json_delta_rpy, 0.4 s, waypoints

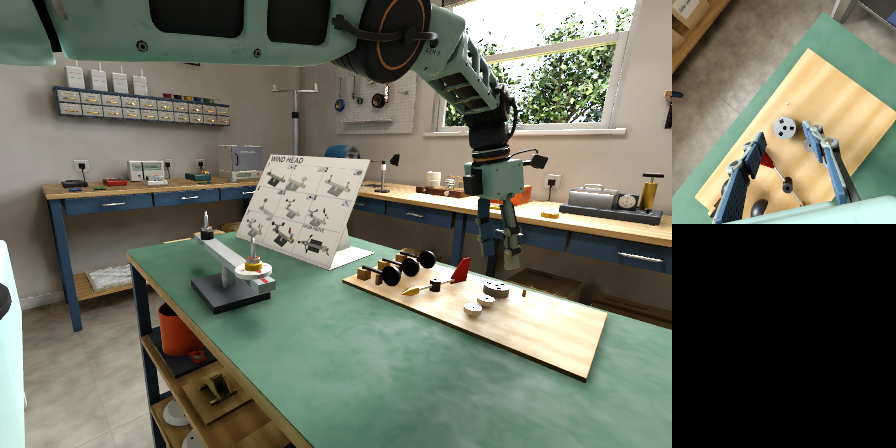R 784 -42 98, 18 -14 -97, -59 -81 1, 64. Base. Camera 122 -257 294, 68 70 -23, 72 -69 2

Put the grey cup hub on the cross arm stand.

{"arm": {"position": {"x": 3.9, "y": -1.8, "z": -61.9}, "rotation": {"roll": -0.7, "pitch": -0.8, "yaw": 0.5}}}
